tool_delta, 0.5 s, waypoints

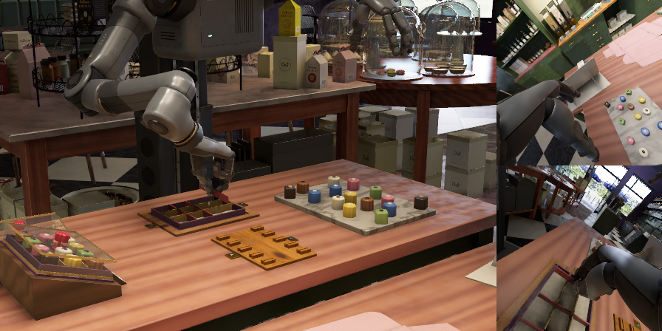R -80 453 1465, 3 99 13, 80 -10 59, 0, tips 17 41 123, 24 53 125, 6 53 123, -14 43 56. L 273 178 1582, 0 100 0, -72 0 70, 96, tips 17 13 122, 29 -106 123, 6 -107 125, -18 -107 121. Camera 506, 0 27 96, 100 1 0

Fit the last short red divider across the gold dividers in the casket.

R497498516499499501501t505528486i499483492m500487493r500500500 L500500500
